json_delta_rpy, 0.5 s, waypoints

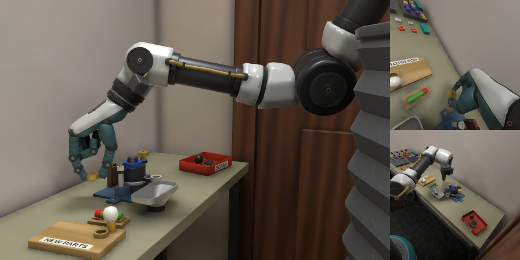R 534 -316 72, 1 0 -100, 99 16 0, 9, tips 15 30 124, 16 63 125, 7 44 63, -10 41 57, -22 41 52. Base. Camera 349 397 284, -1 -98 -18, -100 1 0

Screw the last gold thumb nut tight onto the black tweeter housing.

{"arm": {"position": {"x": -38.3, "y": -52.9, "z": 26.7}, "rotation": {"roll": -0.1, "pitch": -0.1, "yaw": 5.7}, "grip": 0.00, "thumb": {"thumb_x": 1.0, "thumb_y": 12.5, "thumb_z": -3.5}, "index": {"index_x": 1.6, "index_y": -11.6, "index_z": -3.3}, "middle": {"middle_x": 0.0, "middle_y": 0.8, "middle_z": -0.3}, "ring": {"ring_x": -0.2, "ring_y": 0.0, "ring_z": -0.3}, "little": {"little_x": 0.2, "little_y": 0.6, "little_z": -0.7}}, "base": {"forward": 0.0, "left": -0.1, "turn_left": 0.0}}
